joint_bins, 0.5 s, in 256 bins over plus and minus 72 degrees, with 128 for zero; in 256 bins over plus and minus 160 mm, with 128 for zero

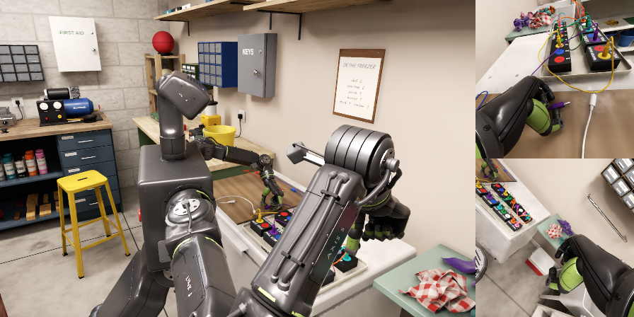R joints 104 94 -54 111 114 -99 -2, 301 -401 368, 0 0 -100, 87 49 0, 12, tips 18 28 107, 17 66 108, 6 44 74, -10 40 66, -21 39 60. L joints 60 65 -77 70 129 -70 -57, 435 357 5, -35 -25 -90, -58 81 0, 11, tips 18 -28 106, 18 -65 107, 6 -43 74, -10 -41 66, -22 -40 59. Torso joints 430. Base. Camera -14 -766 686, 25 91 -34, 97 -26 0

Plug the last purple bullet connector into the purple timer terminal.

128 128 128 128 128 128 128 31 128 128 128 128 128 128 128 128 128 128 128 128 128 128 128 129 129 128 129 128 127 128 8 128 124 128 129 135 128 128 128 128 128 128 128 128 128 128 128 128 128 128
